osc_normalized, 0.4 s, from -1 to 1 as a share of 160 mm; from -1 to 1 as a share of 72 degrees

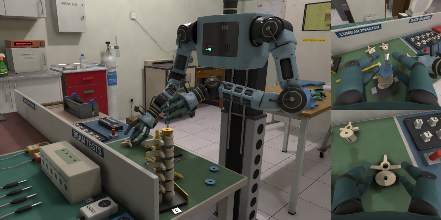R 447 -207 37, 71 -13 -70, -19 -98 0, 63, tips 19 -40 131, 19 39 131, -19 39 131, -19 -39 131. L 401 -17 189, 82 -37 -44, -42 -91 0, 25, tips 19 20 131, 19 -21 131, -19 -22 131, -19 22 131. Base. Camera 1064 781 484, -61 -74 -26, -77 64 0

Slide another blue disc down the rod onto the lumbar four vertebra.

[0.007, -0.003, -0.031, 0.000, 0.000, 0.000, -0.13, 0.000, 0.000, 0.000, 0.000, 0.000, 0.000, 0.000, 0.000, 0.000, 0.000, 0.000, 0.000, 0.000, -0.002, -0.211, -0.001, 0.000, 0.002, 0.55, 0.000, 0.000, 0.000, 0.000, 0.000, 0.000, 0.000, 0.000, 0.000, 0.000, -0.006, -0.001, 0.000, 0.000, 0.000]
